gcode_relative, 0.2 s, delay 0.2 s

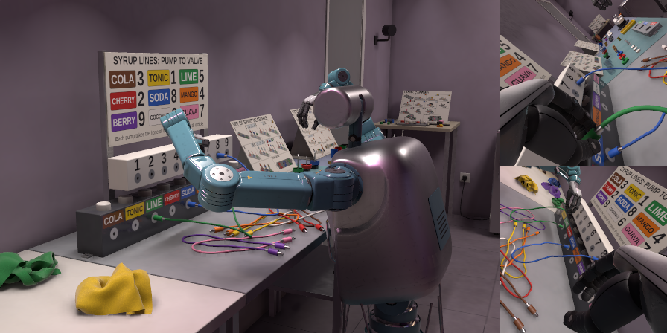R 422 -372 288, 9 17 -98, 58 79 19, 25, tips 15 27 125, 24 66 125, 6 67 125. L 591 152 206, 16 -32 -93, -21 91 -35, 10, tips 15 -34 123, 23 -59 125, 6 -59 124. Base. Camera -337 1628 520, 44 -88 -18, -89 -45 0

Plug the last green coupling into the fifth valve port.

T1 G91 G1 X0.0 Y0.0 Z0.0 A0.0 B0.0 C0.0 S24.5
T2 G91 G1 X12.1 Y-31.9 Z2.5 A-1.4 B0.0 C-4.4 S0.0
